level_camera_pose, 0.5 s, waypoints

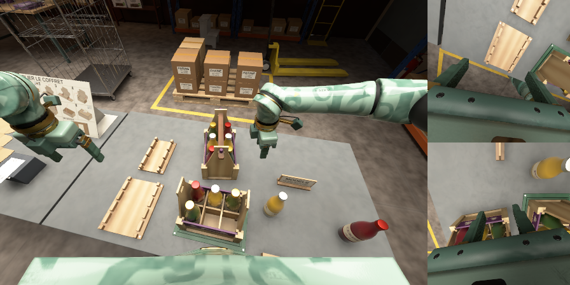R 171 470 346, 12 99 0, 1 0 -100, 52. L -381 384 251, 0 100 0, 100 0 0, 110. Base. Head 0 52. Camera 694, 0 78 62, 100 0 0
R543618336512599500501500400052 L405596313500600500600500500110 B500500500 E500500

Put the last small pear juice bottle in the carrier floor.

R562622345500600499499499400052 L405596313500600501600500500110
